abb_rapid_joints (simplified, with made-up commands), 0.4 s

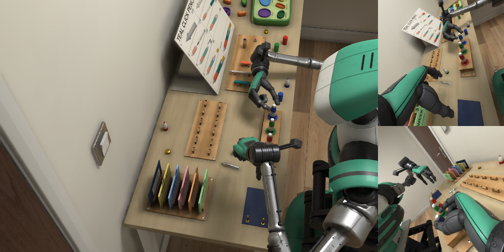R joints 11 49 9 113 130 -91 8, 351 -193 99, -71 65 -26, 68 73 -1, 12, tips 15 28 125, 15 67 126, 6 43 74, -10 40 66, -21 40 59. L joints 91 64 -56 139 92 -72 13, 390 83 136, 0 0 -100, -49 87 0, 91, tips 15 7 124, 24 -97 126, 6 -101 125, -10 -40 67, -21 -39 60. Torso joints 128. Base. Camera 352 859 1298, 18 -60 -78, -98 -21 -6
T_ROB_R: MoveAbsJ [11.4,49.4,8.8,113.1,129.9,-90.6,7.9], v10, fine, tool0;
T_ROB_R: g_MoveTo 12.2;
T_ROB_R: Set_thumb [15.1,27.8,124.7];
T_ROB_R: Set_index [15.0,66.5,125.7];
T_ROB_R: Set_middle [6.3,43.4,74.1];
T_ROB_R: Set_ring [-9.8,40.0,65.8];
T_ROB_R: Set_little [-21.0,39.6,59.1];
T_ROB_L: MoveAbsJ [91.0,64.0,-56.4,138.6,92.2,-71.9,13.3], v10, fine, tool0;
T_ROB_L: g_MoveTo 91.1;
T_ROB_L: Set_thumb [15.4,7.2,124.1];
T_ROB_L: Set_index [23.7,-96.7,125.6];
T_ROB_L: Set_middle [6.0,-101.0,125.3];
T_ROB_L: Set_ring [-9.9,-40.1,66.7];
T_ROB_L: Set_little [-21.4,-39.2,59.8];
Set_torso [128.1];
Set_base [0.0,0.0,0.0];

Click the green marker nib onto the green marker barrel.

T_ROB_R: MoveAbsJ [10.6,51.5,14.6,115.6,134.1,-91.8,12.1], v100, fine, tool0;
T_ROB_R: g_MoveTo 11.6;
T_ROB_R: Set_thumb [14.9,27.9,124.7];
T_ROB_R: Set_index [15.3,66.2,125.7];
T_ROB_R: Set_middle [6.2,42.9,73.7];
T_ROB_R: Set_ring [-9.9,39.9,65.8];
T_ROB_R: Set_little [-20.7,39.6,59.1];
T_ROB_L: MoveAbsJ [91.1,59.5,-57.8,135.8,90.6,-72.3,11.8], v50, fine, tool0;
T_ROB_L: g_MoveTo 55.6;
T_ROB_L: Set_thumb [15.4,-12.1,124.5];
T_ROB_L: Set_index [23.7,-78.1,125.6];
T_ROB_L: Set_middle [6.0,-81.1,125.3];
T_ROB_L: Set_ring [-9.8,-40.1,66.2];
T_ROB_L: Set_little [-21.2,-39.3,59.6];
